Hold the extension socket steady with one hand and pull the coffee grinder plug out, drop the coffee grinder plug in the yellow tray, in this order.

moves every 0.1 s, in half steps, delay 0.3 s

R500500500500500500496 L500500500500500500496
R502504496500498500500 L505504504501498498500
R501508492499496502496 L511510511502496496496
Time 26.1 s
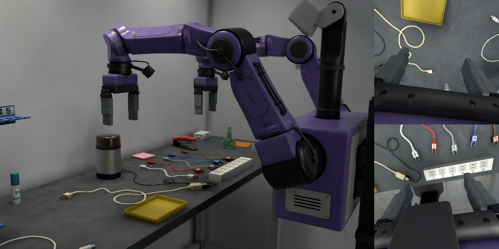C510 R520554626500600500552500585094e597495592 L458547527500600500448500415094e529496482

R502518481500490504500 L521522522501490492500
R502530470499484506496 L533536536502484486496
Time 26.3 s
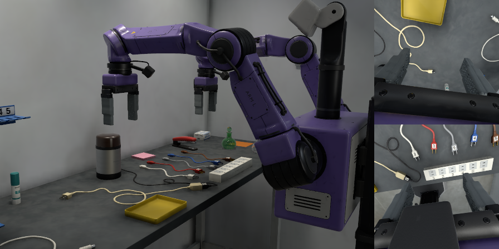C510 R520554626500600500552500585090e597495592 L458547527500600500448500415090e529496482

R503542458499476508500 L546550550504476480500
R503554447498470510495 L558562564504470476495
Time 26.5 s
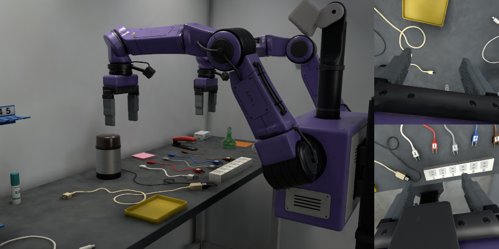C510 R520555626500600500551500586086e597495592 L459548528501600500449501414086e529496482

R504562439497466512500 L567572572503466473500
R506566435498464514496 L572576576502466470496
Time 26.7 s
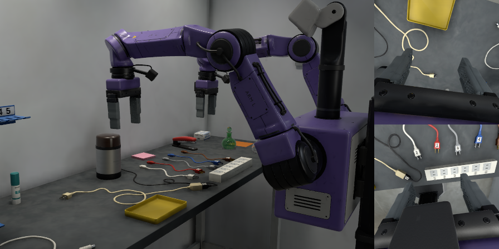C510 R521557623498600500547501588082e599495591 L462551531505600501453503412082e529496484

R506566435498464514500 L573576579503466468500
R506566435500464515496 L573576579501466468496
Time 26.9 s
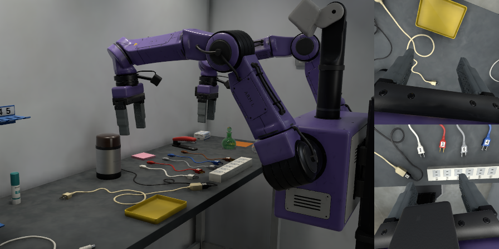C510 R521562618495600499539503592077e601494591 L466556537512599503462508408077e528497486

R504564434500464515500 L571576578499464467500
R504566434502464516496 L571576578497464466496
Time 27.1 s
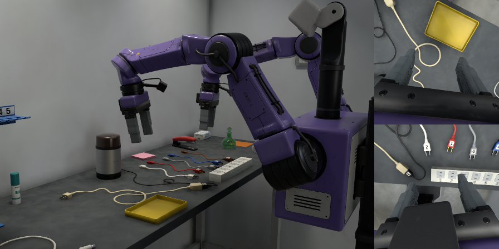C510 R521568613491600498529505596073e603493590 L473563543520598505472511405073e528498489

R504564434502464516500 L573576579497466466500
R506566435503464514497 L573574579495468465497
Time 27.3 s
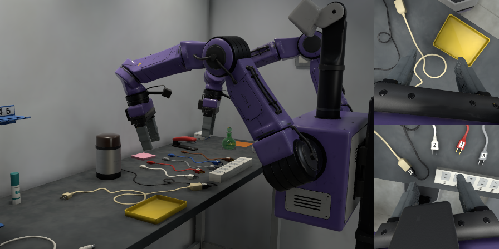C510 R521574607487599497518506598069e605492590 L479569550529595507483513402069e527500492

R506564435503466514500 L571574578494468467500
R506566435503466514500 L569574577493468466500
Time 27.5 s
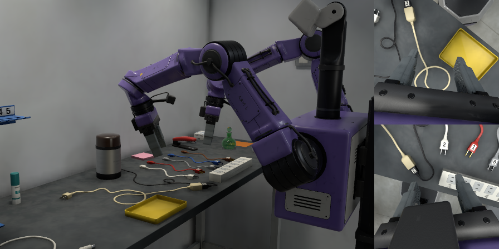C510 R522579602483598496507506600065e607492591 L485576556537592509495512401065e525503496

R504560439504468515500 L563568572492470468500
R504552445503472514500 L558560564493476471500
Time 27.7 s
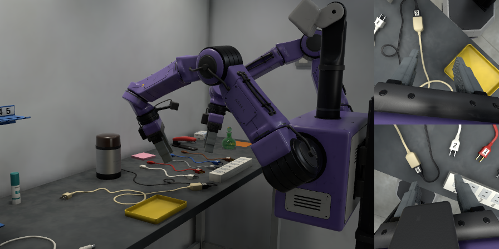C510 R522585596479598495497505600062e607491591 L491582563545588512505511401062e523506499

R503540458502478512500 L544544549494482478500
R504530471501484507500 L533532536496486485500
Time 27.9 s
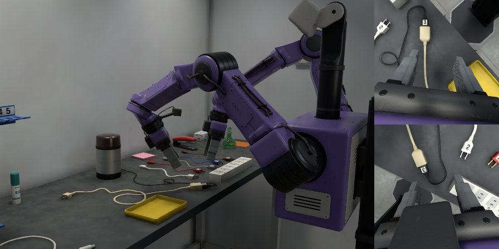C510 R522590591476597493487503599062e607492591 L497588569552584514515507401062e521510503

R503518482502490505500 L518518523498490490500
R502508490 L509510510
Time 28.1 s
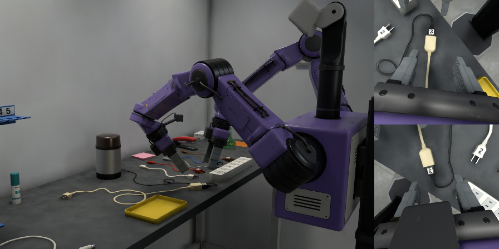C510 R522595586472596492478501598062e606492591 L502593574558580516522503403062e519514506

hold
hold
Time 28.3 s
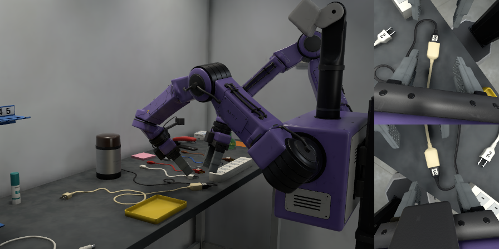C510 R523597584471595492474501597062e605492592 L505596577561577517526500403062e518517509

hold
L502500501502500501493
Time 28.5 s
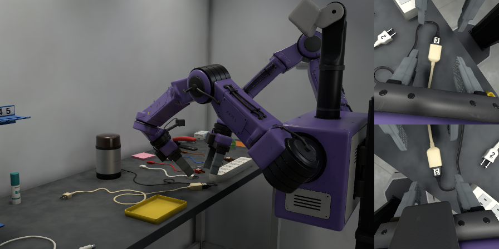C510 R523598583470595492473500596062e604492591 L505597578562577517528499404062e518518509

L504508502
L509518504500500500492
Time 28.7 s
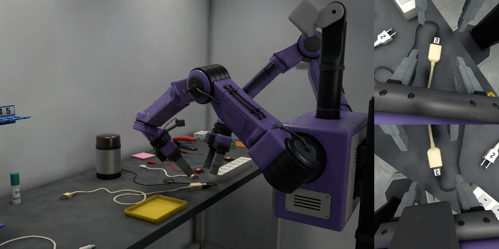C510 R523598583470595492473500596062e604492591 L505597578562576518528500404062e518518509

L517536507e507510518
R500504500500500500492 L524548510499502502500
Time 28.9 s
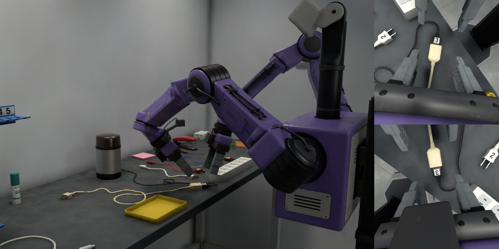C510 R523598583470595492473500596062e604492591 L505597578562576518528500404055e518518509

R497514501 L527554509
R494526499 L527552509
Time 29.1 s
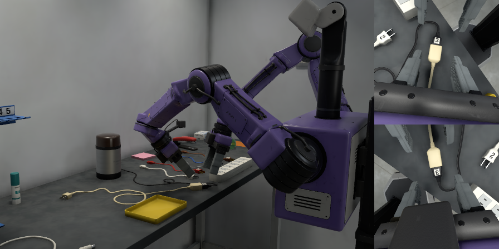C510 R523598583470595492473500596062e604492591 L506598579562576518528500404052e518518509

R488542497 L521542507
R486554496 L516530504
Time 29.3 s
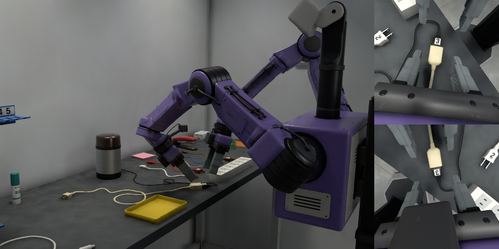C510 R523598583470595492473500596054e604492591 L508603579562577517527500404052e519519511

R486556496 L510518502
R490550498500500500497
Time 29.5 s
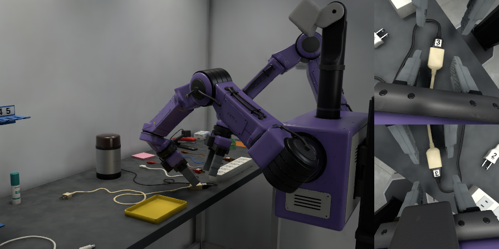C510 R522600583470595492473500596054e603493591 L511607580562577517527500404052e519520513

R494536499
R496524498
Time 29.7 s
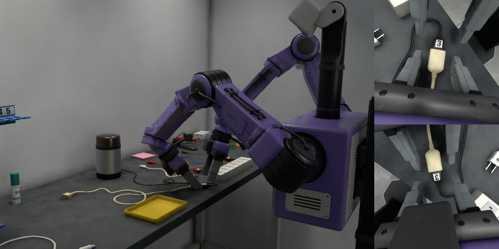C510 R521605583470595492473500596054e599494591 L512610580562577517527500404052e519521514

R498512499
hold
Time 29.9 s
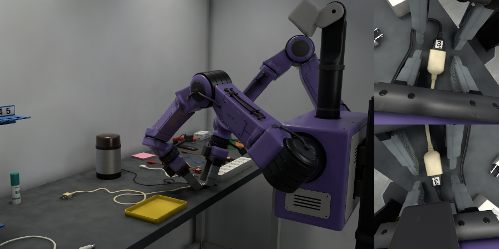C510 R520609583471595492473500596051e595496591 L512610581561577517527500404052e519521514

hold
L500500500500500500460
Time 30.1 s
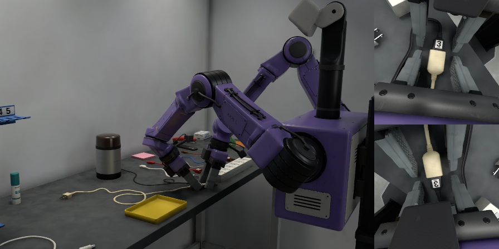C510 R520611583471595492473500596051e593497592 L512610581561577517527500404052e519521514

L500500500500500500460
L500500500500500500460
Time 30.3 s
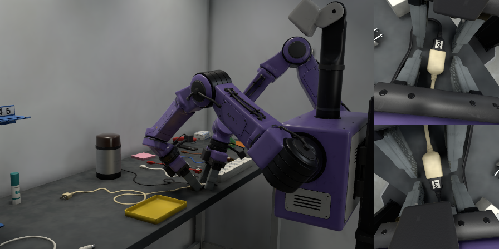C510 R520612583470595492473500596051e593497592 L512610580561577517527500404052e520521514

L500500500500500500490
L500500500500500500490
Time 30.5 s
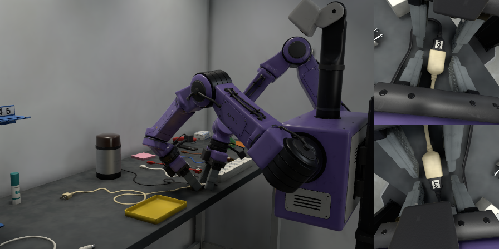C510 R520612583470595492473500596051e593497592 L512610581561577517527500404031e520521514

L500500500500500500490
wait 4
R500500500500500500460
R500500500500500500460
R500500500500500500470
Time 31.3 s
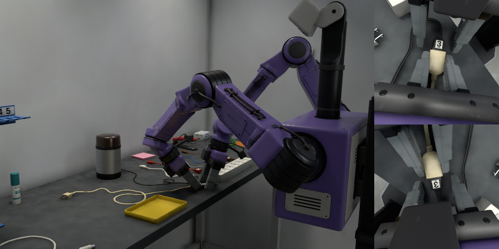C510 R520612583470595492473500596051e593497592 L512610581561577517527500404027e519522514

hold
R504500502
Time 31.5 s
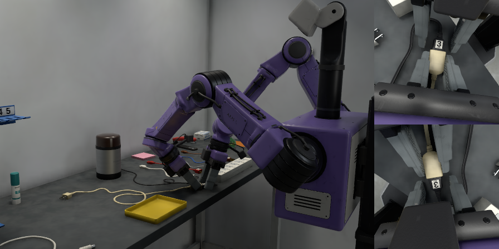C510 R520612583470595492473500596030e593497592 L512610581561577517527500404027e519522514

R508500501
R516500504
R524500506
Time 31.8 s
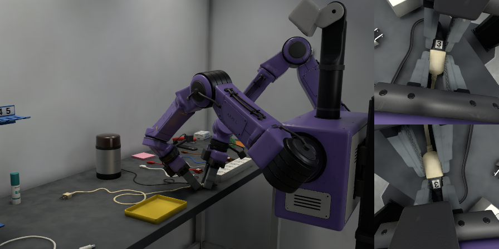C510 R520612583470595492473500596023e593497592 L512610581561577517527500404027e519522514

R529500508
R535500510
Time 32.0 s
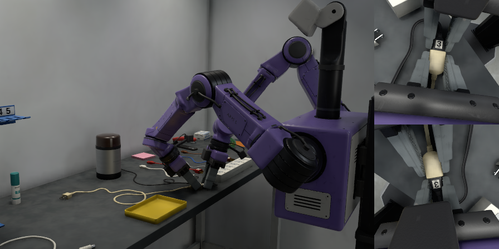C510 R520612583470595492473500596023e593497592 L513610581562577517527500404027e519522514

R537500511
R535500510
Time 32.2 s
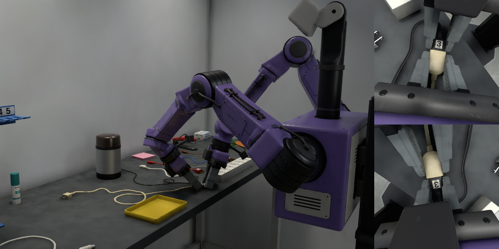C510 R521612583469595491473500596023e594497592 L513610581563576517527500404027e519522514

R521500507
hold
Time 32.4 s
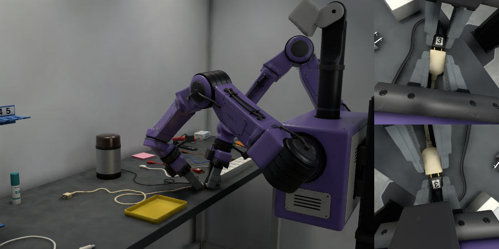C510 R524612584469595491473500596023e595496592 L513610581562576517527500404027e519522514

hold
hold
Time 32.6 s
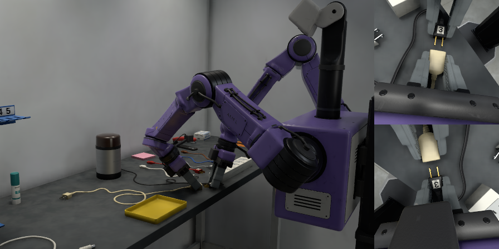C510 R526611585470595492473500596023e597496593 L512610581561577517527500404027e519522514

hold
L500496500500500500521
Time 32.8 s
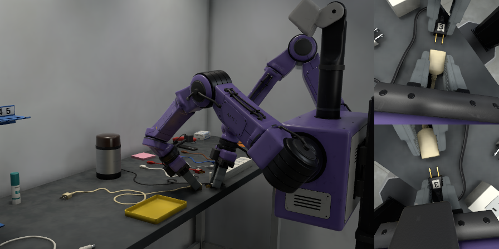C510 R527612585470595492473500596023e598495593 L512610581561577517527500404027e519522514

L496492498
L489476495
L482464490
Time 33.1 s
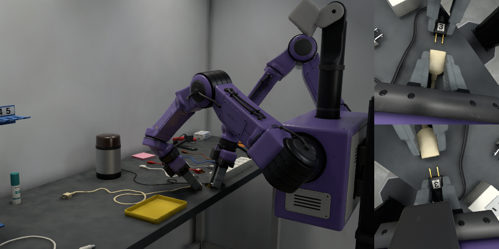C510 R527612585470595492473500596023e598495593 L512610581561577517527500404027e519522514

Re505506519 L482468490
Re508512538
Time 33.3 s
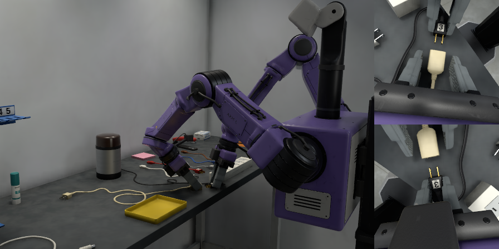C510 R527612585470595492473500596023e598495593 L512610580561577517527500404048e519521514

Re511518557 L496494498
R500500500e512522564
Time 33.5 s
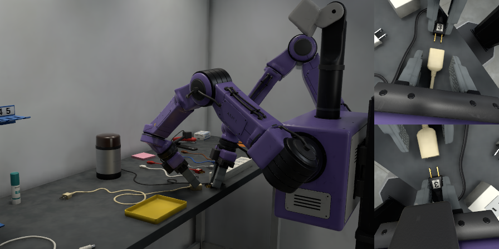C510 R527612585470595492473500596023e598495593 L510606580561577517527500404048e519520513

Re513526571
Re514534575
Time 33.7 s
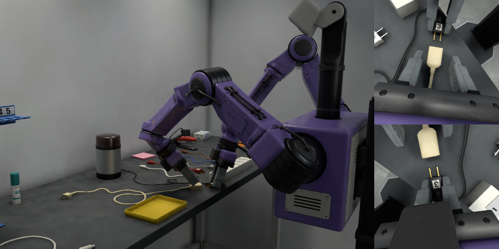C510 R527612585471595492473500596023e598496596 L509605579561577517527500404048e519520512

Re515542582
R500500500e515554587
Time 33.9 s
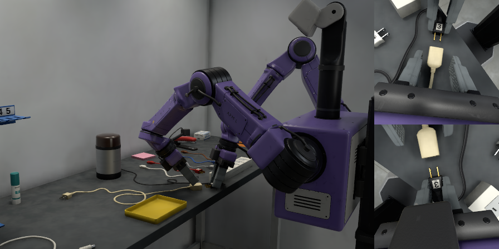C510 R527612585470595491473500596023e600498601 L509605579561577517527500404048e519520512

Re517566592
Re517578592
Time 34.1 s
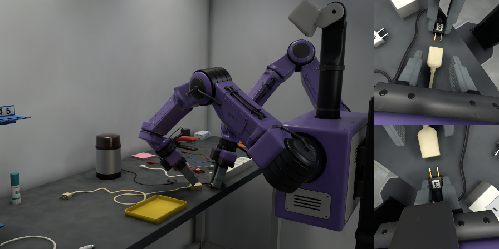C510 R527612585470595492473500596023e601500607 L509605579561577517527500404048e519520512

Re516588590
R499498502e515584576 L497490492
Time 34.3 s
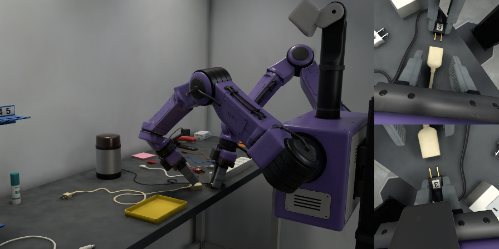C510 R527612585471595492473500596023e602504614 L509605579561577517527500404048e519520512

R499496502e512558549 L488468471
R501488498 L481446442
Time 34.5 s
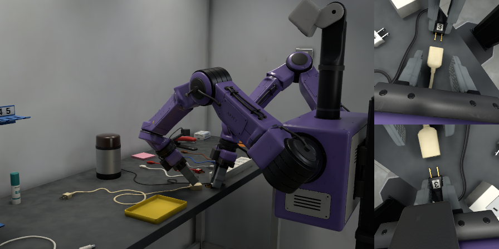C510 R528612585471595492473500596023e604510622 L509605579561577517527500404048e519520512

R504472491 L480432413
R499456478 L483428393e516430426
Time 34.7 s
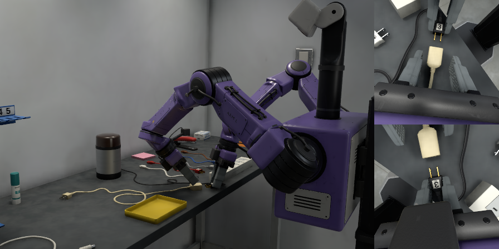C510 R527612585470595492473500596023e605518629 L509604579561577517527500404048e519519512

R483446462 L486428385e522430422
R462448442 L487428382e526436420
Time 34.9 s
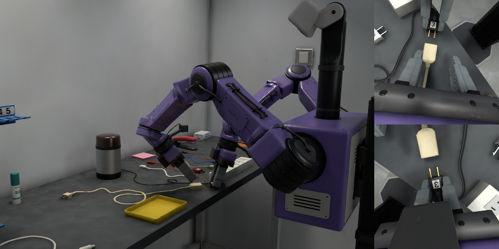C510 R527611585470595492473500596023e606521632 L507600574561577517527500404048e519516509

R439454424 L487430382e527444416
R422460408 L486432381e528450414
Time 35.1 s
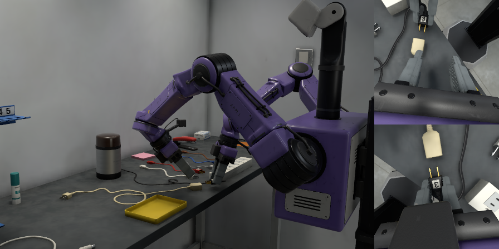C510 R527607583470595492473500596023e607520631 L506593565561577518527501404048e520510503

R413464402 L488432380e528456414
R411472399 L488430380e530462415
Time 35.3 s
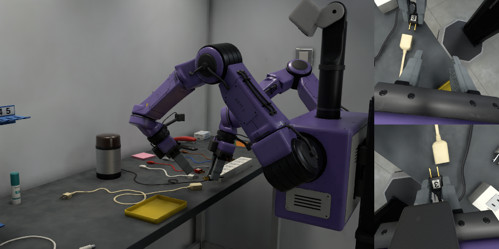C510 R524602579470595492473500596023e604517628 L505587555561577518527501404048e522505496

R412484401 L490430381e532468416
R412498400 L487430382e533476416
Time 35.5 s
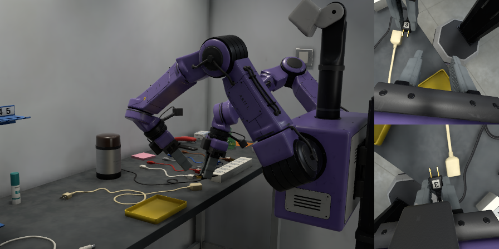C510 R517599571471595492473500596023e597515623 L503582545561577518527501404048e525500489

R410512401 L487430382e533480418
R415524405 L488434386e531486426
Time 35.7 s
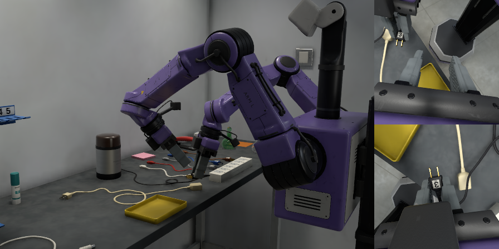C510 R510597563471595492473500596023e589514617 L502576535561577518527501404048e527496481

R426526418 L490444400e544482484
R439524433 L492452416e555480543
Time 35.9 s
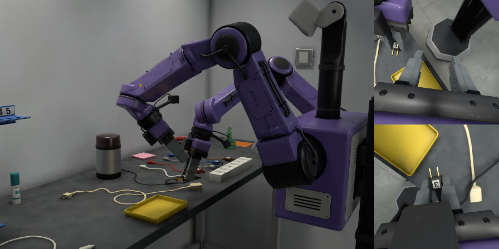C510 R502597554471595492473500596023e582515610 L501570526561577518527501404048e530494474

R446522442e453544447 L494456428e556484578
R447524445e455550448 L493452430e545490573
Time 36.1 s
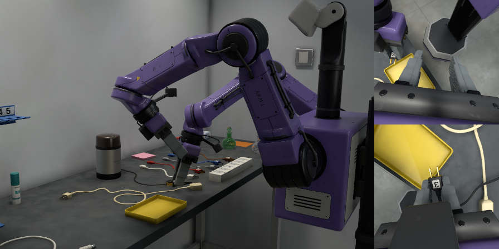C510 R495599546471596492473500596023e574517602 L500564516561577518527501404048e533492467

R447530445e456554444 L492452423e532496553
R455528453 L492462431e518498534
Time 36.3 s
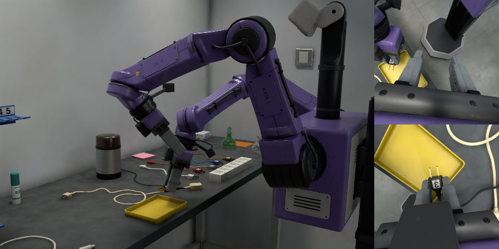C510 R490601540471595492473500596023e569521596 L499561509561577518527501404048e537491468

R469524465 L494474452e508500521
R483514484 L499486478e502502512
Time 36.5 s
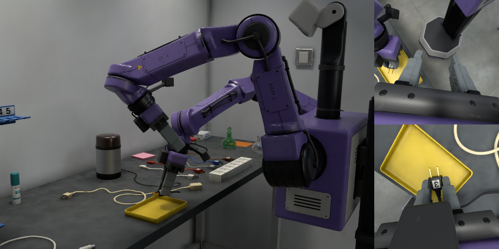C510 R485603536471595492473500596023e565525592 L498557503561577518527501404048e542490475

L501494494e499502506
hold
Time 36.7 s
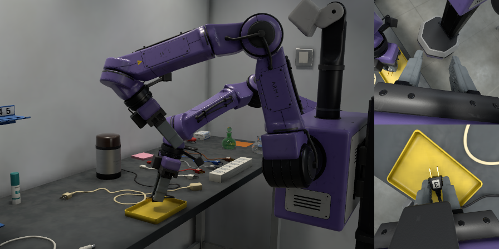C510 R481605532471595492473500596023e561529587 L497554497561577518527501404048e544489478

R500500500
hold
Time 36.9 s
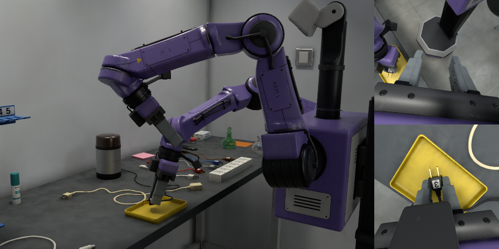C510 R480606530471595492473500596023e560531585 L497552495561577518527501404048e545489479

hold
R500506500
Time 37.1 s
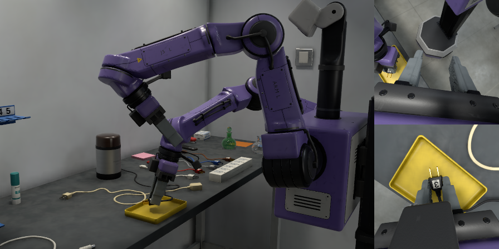C510 R480606530470595492473500596023e560531585 L497552495561577517527500404048e545490479

R499512502
R499518502
R499520502
